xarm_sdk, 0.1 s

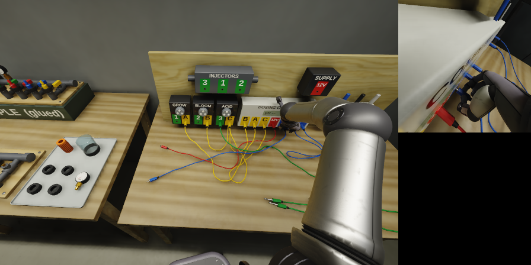R 555 -516 54, 41 9 -91, -18 -97 -17, 0, tips 10 30 89, 15 48 92, 6 38 53, -8 37 47. Base. Head -12 48. Camera 123 -19 603, 66 -14 -74, -21 -98 0
arm.set_servo_cartesian([555.0, -515.7, 53.6, -169.2, -22.4, -14.5])
arm.set_gripper_position(5)
arm.move_thumb(10.1, 30.0, 89.2)
arm.move_index(15.3, 47.5, 92.4)
arm.move_middle(5.7, 38.5, 52.7)
arm.move_ring(-8.3, 36.6, 46.9)
base.move(0.0, 0.0, 0.0)
head.move(-12.0, 47.9)

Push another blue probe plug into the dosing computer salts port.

arm.set_servo_cartesian([565.0, -513.8, 53.5, -169.1, -23.0, -13.7])
arm.set_gripper_position(0)
arm.move_thumb(17.7, 52.4, 74.1)
arm.move_index(21.4, 24.2, 73.0)
arm.move_middle(5.8, 38.4, 52.7)
arm.move_ring(-8.3, 36.6, 47.0)
